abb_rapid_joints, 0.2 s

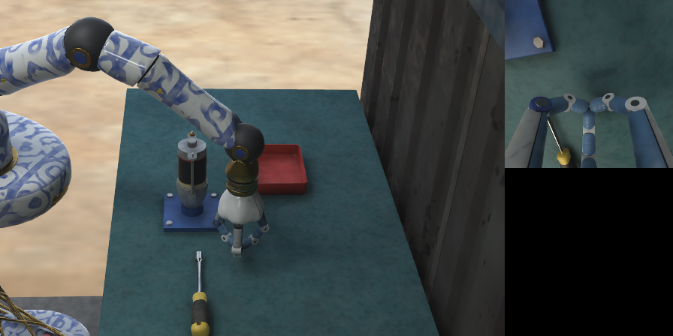R joints 1 54 9 71 -9 55 24, 637 41 23, 0 0 -100, 97 -25 0, 4, tips 0 -10 132, 9 5 133, -9 5 132. Torso joints 523. Base. Camera 1089 -1169 1113, -28 77 -57, 93 36 4
MoveAbsJ [1.2,54.4,9.2,71.2,-9.2,55.3,23.8], vmax, fine, tool0;
g_MoveTo 4.4;
Set_thumb [0.0,-10.1,132.4];
Set_index [9.0,5.0,132.8];
Set_middle [-8.8,5.1,132.0];
Set_torso [523.2];
Set_base [0.0,0.0,0.0];

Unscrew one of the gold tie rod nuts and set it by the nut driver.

MoveAbsJ [1.2,56.1,9.0,71.7,-9.2,52.7,23.9], vmax, fine, tool0;
g_MoveTo 0.0;
Set_thumb [0.0,-5.1,129.3];
Set_index [0.6,0.9,126.5];
Set_middle [-0.3,0.6,124.6];
Set_base [0.1,0.1,0.0];
